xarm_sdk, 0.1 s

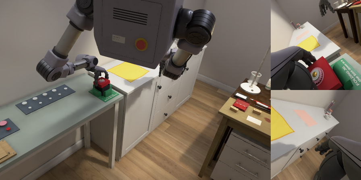R 622 -14 125, 0 0 -100, 100 0 0, 96, tips 15 -12 123, 26 105 124, 5 106 125, -16 106 122, -40 102 103. L 331 328 90, 5 -11 -99, -95 30 -9, 76, tips 16 -2 125, 25 -93 125, 5 -93 125, -12 -43 56, -28 -40 51. Base. Camera -777 -267 872, 80 25 -55, 36 -93 10
right.set_servo_cartesian([622.2, -13.9, 125.2, -180.0, 0.0, 90.0])
right.set_gripper_position(850)
right.move_thumb(15.0, -12.0, 123.1)
right.move_index(25.9, 105.4, 124.4)
right.move_middle(5.0, 106.3, 125.3)
right.move_ring(-16.1, 106.2, 121.7)
right.move_little(-39.7, 102.0, 103.2)
left.set_servo_cartesian([330.9, 327.6, 90.1, -175.1, -5.1, -108.1])
left.set_gripper_position(670)
left.move_thumb(15.7, -2.3, 124.8)
left.move_index(24.7, -93.0, 125.2)
left.move_middle(5.0, -92.9, 125.3)
left.move_ring(-11.8, -42.9, 56.0)
left.move_little(-27.7, -40.1, 50.9)
base.move(0.0, 0.0, 0.0)

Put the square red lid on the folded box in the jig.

right.set_servo_cartesian([622.3, -13.5, 125.3, -180.0, 0.0, 90.0])
left.set_servo_cartesian([331.5, 326.3, 88.1, -175.0, -5.0, -108.1])
left.set_gripper_position(541)
left.move_thumb(15.9, -14.4, 125.1)
left.move_index(24.7, -88.3, 126.3)
left.move_middle(5.0, -86.6, 125.2)
left.move_ring(-11.6, -42.3, 55.8)
left.move_little(-27.5, -40.1, 50.9)
base.move(0.1, 0.0, 0.0)
